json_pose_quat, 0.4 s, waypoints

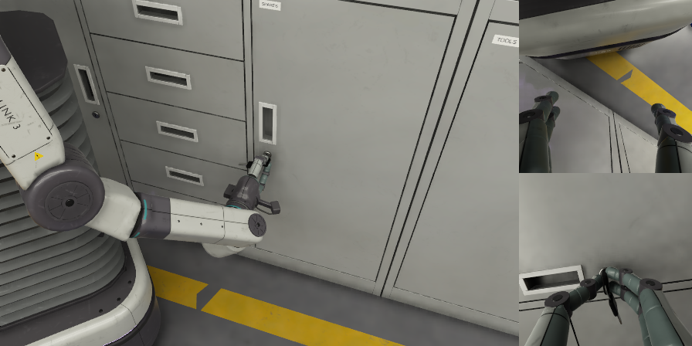R 563 -113 456, 72 70 -1, -7 7 -100, 1, tips 0 -9 145, 12 8 146, -12 10 147. L 8 330 259, 0 0 -100, -98 21 0, 126, tips 0 75 146, 12 -74 147, -12 -74 147. Camera 207 -847 1223, 30 65 -70, 90 -43 0
{"right": {"position": [0.563, -0.113, 0.456], "rotation": [0.663, -0.639, 0.307, -0.242], "gripper": 0.001, "thumb": [0.000, -0.009, 0.145], "index": [0.012, 0.008, 0.146], "middle": [-0.012, 0.010, 0.147]}, "left": {"position": [0.008, 0.330, 0.259], "rotation": [0.001, -0.628, 0.778, -0.002], "gripper": 0.126, "thumb": [0.000, 0.075, 0.146], "index": [0.012, -0.074, 0.147], "middle": [-0.012, -0.074, 0.147]}}

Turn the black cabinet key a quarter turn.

{"right": {"position": [0.561, -0.114, 0.457], "rotation": [0.666, -0.636, 0.309, -0.239], "gripper": 0.000, "thumb": [0.000, -0.011, 0.145], "index": [0.012, 0.009, 0.146], "middle": [-0.012, 0.011, 0.147]}}
